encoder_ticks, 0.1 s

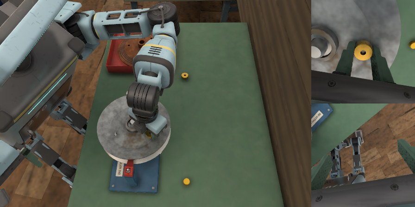R joints 20 136 45 116 -38 91 -131, 355 -247 355, 0 0 -100, 0 -100 0, 110. L joints 131 26 -91 103 -80 91 157, 480 79 149, 0 0 -100, 98 -18 0, 27. Torso joints 360. Base. Camera 712 -210 882, -31 45 -84, 87 49 -6
2273,3595,2559,3364,1617,3079,561,110,3535,2343,1011,3216,1133,3087,3830,27,360,0,0,2048

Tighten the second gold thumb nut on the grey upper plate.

2274,3595,2559,3364,1617,3079,562,110,3535,2343,1012,3217,1133,3088,3827,0,359,0,0,2048
